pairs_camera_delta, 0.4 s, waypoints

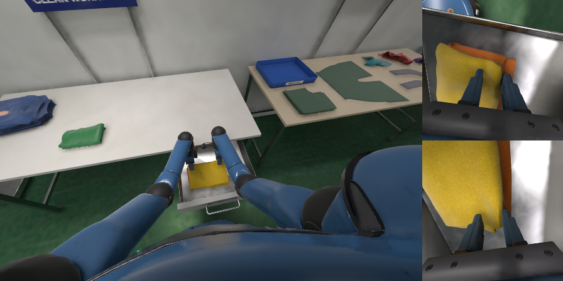R 49 126 933, 5 74 67, -20 -65 73, 34. L -122 156 913, 4 74 67, -20 -65 73, 34. Base. Head -12 55. Camera 1596, 0 -57 -82

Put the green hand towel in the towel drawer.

R: position x=+0 y=-29 z=-41 rotation rx=+7.0 ry=-1.2 rz=+0.8 grip=+8 | L: position x=+0 y=-29 z=-41 rotation rx=+6.8 ry=-1.1 rz=+0.7 grip=+8 | base forward=+0 left=+0 turn_left=+0.0
